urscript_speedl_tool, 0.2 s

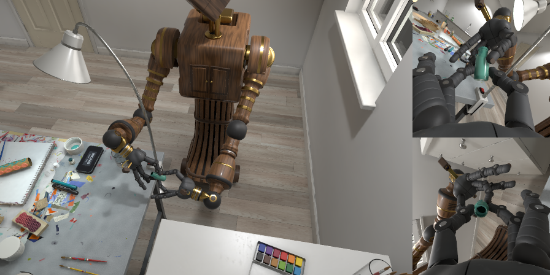R -205 1009 655, 72 61 -34, -67 73 -13, 21, tips 0 -20 145, 23 78 145, 0 19 146, -23 78 145. L -179 1029 652, -92 -17 36, 39 -55 74, 20, tips 0 21 144, 23 -86 141, 0 -18 146, -23 -88 141. Camera 1179, 1 76 65, 100 -1 0

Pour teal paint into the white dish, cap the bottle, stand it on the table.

speedl(in_tool([0.000, 0.000, 0.000, 0.00, 0.00, 0.00]), a=5) # right
rq_move(243) # right
set_thumb([0.000, 0.000, 0.000]) # right
set_index([0.000, 0.000, 0.000]) # right
set_middle([0.000, 0.000, 0.000]) # right
set_ring([0.000, 0.000, 0.000]) # right
speedl(in_tool([0.000, 0.000, 0.000, 0.00, 0.00, 0.00]), a=5) # left
rq_move(244) # left
set_thumb([0.000, 0.000, 0.000]) # left
set_index([0.000, 0.023, 0.012]) # left
set_middle([0.000, 0.000, 0.000]) # left
set_ring([0.000, 0.000, 0.000]) # left
